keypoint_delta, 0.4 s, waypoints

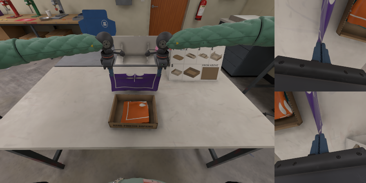R 142 417 570, 0 100 0, 0 0 100, 2. L -167 417 571, 0 100 1, -1 1 -100, 2. Base. Head 0 45. Camera 590, 0 71 70, 100 0 0

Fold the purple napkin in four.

R495488483501501504501501495 L496489486499499504499500495 B500500500 E500499
